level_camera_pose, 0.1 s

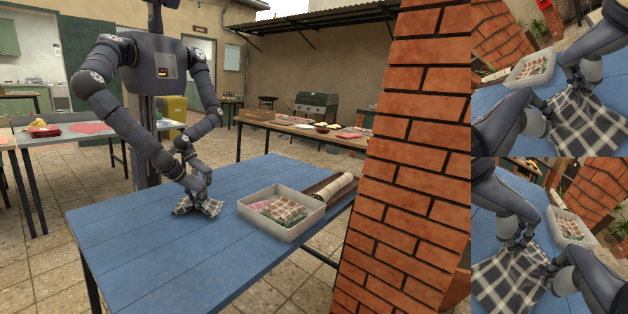R -131 465 823, 2 99 16, 98 -5 21, 1, tips 15 35 124, 21 50 125, 1 51 125, -13 47 122, -28 49 109. L -128 465 917, 0 99 -17, -95 5 31, 0, tips 16 -36 125, 22 -50 126, 8 -51 126, -13 -47 121, -27 -49 109. Base. Camera 529, 1 32 95, 100 -4 0
R467616456502599516598495521001t500500500i500500500m500500500r500500500l500500500 L468616479500599483405505531000t500500500i500500500m500500500r500500500l500500500 B500500500

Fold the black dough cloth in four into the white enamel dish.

R467610456501599516598495521000t506541478i497476488m503489494 L468610479500599483405505531000t504458476i497523488m496514493r500499500
